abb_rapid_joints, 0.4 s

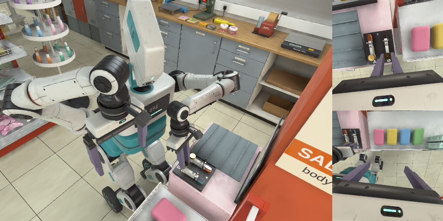R joints -9 143 46 82 -36 115 -148, 336 -285 307, 0 0 -100, 0 -100 0, 128. L joints 116 7 -88 102 -77 93 -76, 379 -31 63, 24 4 -97, 16 -99 0, 24. Torso joints 214. Base. Camera 645 -452 785, -51 54 -67, 69 72 6
T_ROB_R: MoveAbsJ [-9.3,143.2,45.7,81.7,-35.6,114.9,-148.0], vmax, fine, tool0;
T_ROB_R: g_MoveTo 128.0;
T_ROB_L: MoveAbsJ [115.9,7.1,-88.2,102.4,-77.3,92.7,-75.5], vmax, fine, tool0;
T_ROB_L: g_MoveTo 24.0;
Set_torso [213.8];
Set_base [0.0,0.0,0.0];

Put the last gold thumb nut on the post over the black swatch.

T_ROB_L: MoveAbsJ [115.3,6.9,-88.9,102.7,-78.1,92.1,-75.3], vmax, fine, tool0;
T_ROB_L: g_MoveTo 0.4;
Set_base [-0.1,0.0,0.0];
